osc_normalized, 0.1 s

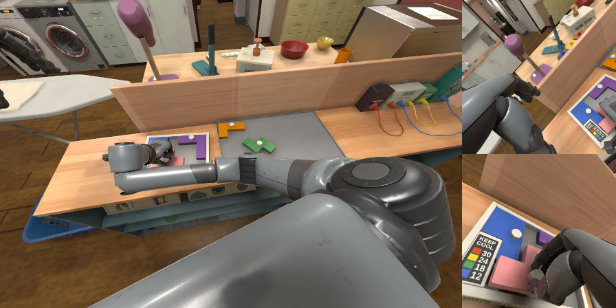R 526 75 69, 2 -2 -100, 80 -60 2, 15, tips 17 29 123, 25 60 124, 6 61 124, -14 43 56. L 552 223 423, 1 0 -100, -86 51 -1, 96, tips 17 13 122, 29 -106 123, 6 -107 125, -18 -107 121. Camera 115 -29 601, 50 -23 -83, -42 -91 0

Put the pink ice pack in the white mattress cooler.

[0.001, -0.001, -0.014, 0.000, 0.000, 0.000, 0.99, 0.000, 0.000, 0.000, 0.000, 0.000, 0.000, 0.000, 0.000, 0.000, 0.000, 0.000, 0.000, 0.000, 0.000, 0.000, 0.000, 0.000, 0.000, -1.00, 0.000, 0.000, 0.000, 0.000, 0.000, 0.000, 0.000, 0.000, 0.000, 0.000, 0.000, 0.000]
